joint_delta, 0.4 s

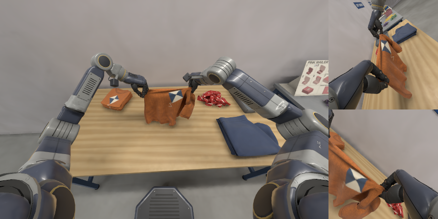R joints 42 82 -72 97 54 -75 41, 584 -150 1127, 14 2 -99, 98 17 14, 0, tips 14 39 125, 25 49 125, 6 49 125, -10 43 56, -22 42 51. L joints 33 70 -51 73 84 -86 -40, 569 119 1104, 3 -8 -100, -33 94 -9, 0, tips 13 -40 125, 24 -47 125, 6 -52 126, -10 -43 56, -22 -42 51. Torso joints 647. Base. Head 0 49. Camera 113 0 1505, 66 0 -75, 0 -100 0

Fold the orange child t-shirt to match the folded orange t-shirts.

R556443445600440508551500t507544474i492480489m498480487r500500500l501499500 L564426456610475521527500t508457475i492520490m498522487r500500500l501501500 T498 B500500500 E501500
